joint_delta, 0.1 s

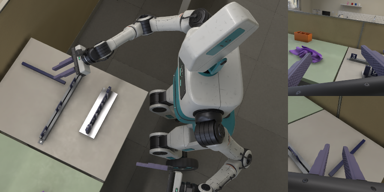R joints 45 20 -45 96 -164 66 35, 672 -82 125, 80 20 -56, 24 -97 -1, 34. L joints -42 5 71 143 108 -54 147, 312 413 250, 99 -15 -7, -13 -95 28, 128. Torso joints 262. Base. Camera 420 566 1585, -9 -35 -93, -99 0 10

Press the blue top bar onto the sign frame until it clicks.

R622519356407503491669500 L500500499499500500499500 B500500500
